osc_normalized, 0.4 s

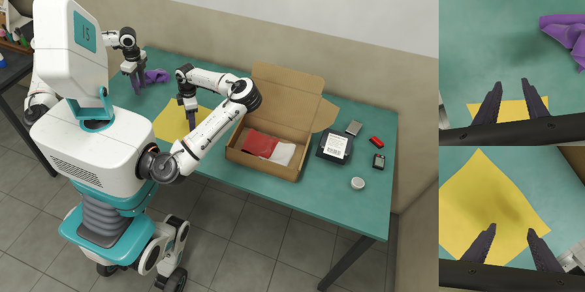R 414 -108 72, 0 0 -100, -77 -64 0, 64. L 479 176 110, 0 0 -100, 100 5 0, 40. Base. Camera -360 -579 1018, 58 25 -77, 40 -91 1

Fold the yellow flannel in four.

[0.115, -0.097, -0.022, -0.001, 0.002, -0.444, 0.18, -0.055, -0.260, -0.126, -0.003, -0.007, -0.021, 0.37, 0.000, 0.000, 0.000]
